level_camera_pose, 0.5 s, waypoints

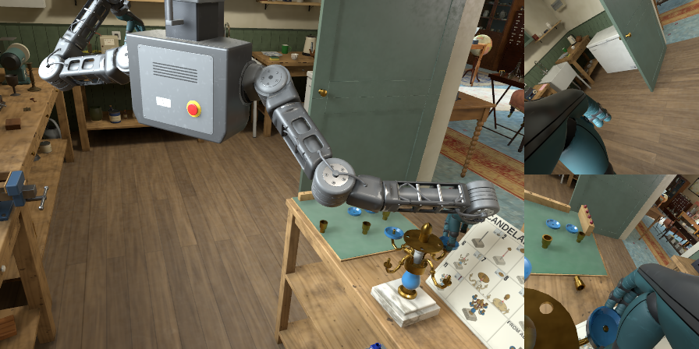R 578 646 906, 0 100 -1, 37 1 93, 48, tips 15 12 124, 24 75 125, 6 75 125, -10 43 56. L -498 290 1666, 0 100 0, -43 0 -90, 96, tips 15 12 123, 21 -106 124, 4 -106 125, -13 -107 122. Base. Camera 861, 3 46 89, 100 -6 0
R644662477500600499537501593048t500500500i500500500m500500500r500500500 L375572667500600500457500410096t500500500i500500500m500500500r500500500 B500500500

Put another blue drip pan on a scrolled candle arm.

R644665476499600499537502593034t501512499i499494499m500494499
